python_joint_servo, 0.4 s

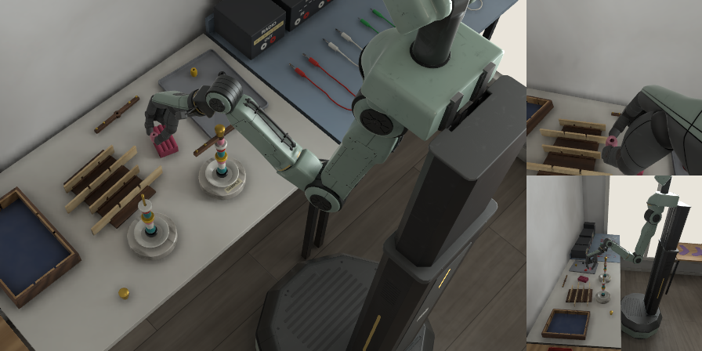R joints -16 6 122 8 -82 36, 576 220 212, 6 50 -87, 99 -12 0, 5, tips 20 40 148, 21 74 150, 8 54 75, -13 51 67. Torso joints 666. Base. Camera -325 785 1726, 35 -38 -85, -71 -70 2
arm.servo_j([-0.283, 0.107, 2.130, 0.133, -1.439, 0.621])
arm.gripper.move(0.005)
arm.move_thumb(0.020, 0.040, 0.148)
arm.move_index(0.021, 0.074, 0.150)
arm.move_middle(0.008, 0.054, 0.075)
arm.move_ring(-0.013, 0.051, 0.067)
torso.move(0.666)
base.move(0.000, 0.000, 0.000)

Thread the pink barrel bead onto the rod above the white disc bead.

arm.servo_j([-0.518, 0.106, 2.267, -0.012, -1.565, 0.779])
arm.gripper.move(0.000)
arm.move_thumb(0.021, 0.048, 0.146)
arm.move_index(0.023, 0.066, 0.147)
base.move(0.000, 0.000, 0.001)
